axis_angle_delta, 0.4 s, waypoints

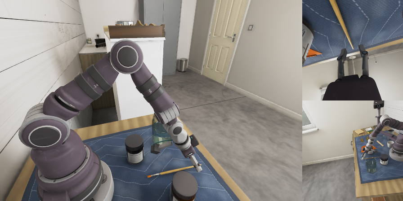R 321 -115 835, 44 -16 -88, 36 93 0, 35. Camera 51 -265 1217, 49 72 -49, 83 -56 0

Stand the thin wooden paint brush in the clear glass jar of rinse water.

position: 0.6 -0.2 -1.4; rotation: 0.07 0.32 -0.94 0.1; gripper: 2.3
